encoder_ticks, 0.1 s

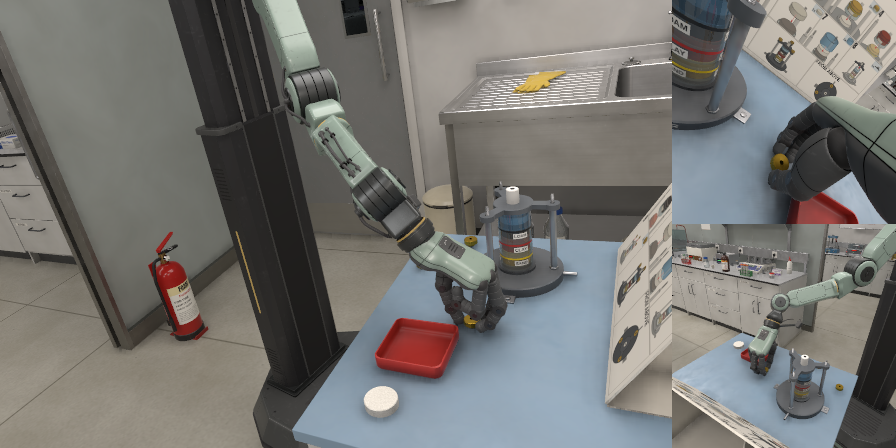R joints 32 32 44 32 -52 -58, 679 -259 19, 0 0 -100, 98 20 0, 21, tips 20 35 149, 31 75 150, 8 75 150, -14 50 71. Torso joints 825. Base. Camera 1067 -914 562, -65 65 -40, 75 64 -19
2414,2412,2552,2410,1452,1386,21,20,35,149,31,75,150,8,75,150,-14,50,71,825,0,0,2048

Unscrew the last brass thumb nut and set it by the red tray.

2413,2407,2559,2406,1455,1395,22,20,34,149,31,75,150,8,76,150,-14,50,71,825,0,0,2048
